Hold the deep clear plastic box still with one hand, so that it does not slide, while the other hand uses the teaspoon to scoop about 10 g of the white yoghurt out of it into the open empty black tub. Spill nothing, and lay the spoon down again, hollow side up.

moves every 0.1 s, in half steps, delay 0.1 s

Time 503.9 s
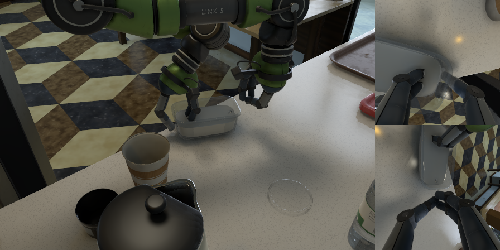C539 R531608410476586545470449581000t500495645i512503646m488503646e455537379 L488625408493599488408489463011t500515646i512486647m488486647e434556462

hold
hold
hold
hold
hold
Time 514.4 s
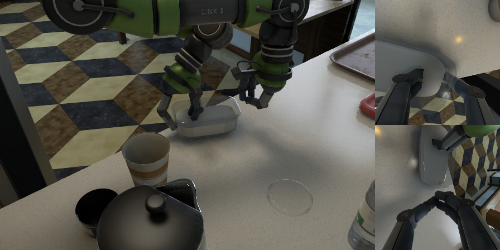C539 R531608410476586545470449581000t500495645i512503646m488503646e455537379 L490625408493599488408489463013t500516646i512486647m488485647e435555461

Lt500496499
hold
hold
hold
Lm500499501
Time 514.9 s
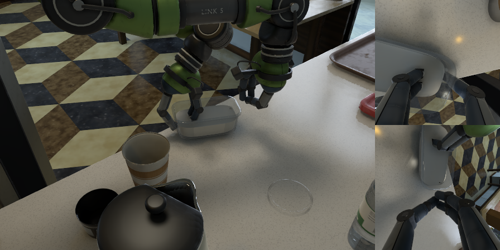C539 R531608410476586545470449581000t500495645i512503646m488503646e455537379 L490625408493599488408489463013t500516646i512486647m488485647e435555461

hold
hold
Lt500496499
Lm500499500
hold
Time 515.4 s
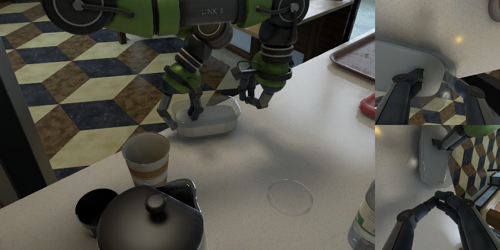C539 R531608410476586545470449581000t500495645i512503646m488503646e455537379 L490625408493599488408489463013t500516646i512486647m488485647e435555461

hold
hold
hold
hold
Lm500500501
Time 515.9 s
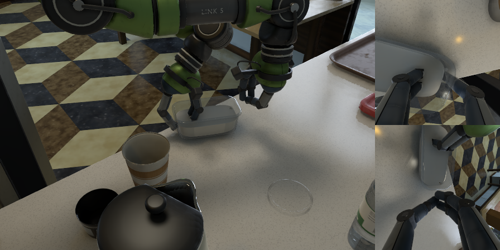C539 R531608410476586545470449581000t500495645i512503646m488503646e455537379 L490625408493599488408489463012t500515646i512486647m488485647e435555461

hold
hold
L498502499
Lm500500499
L498500499m500499500
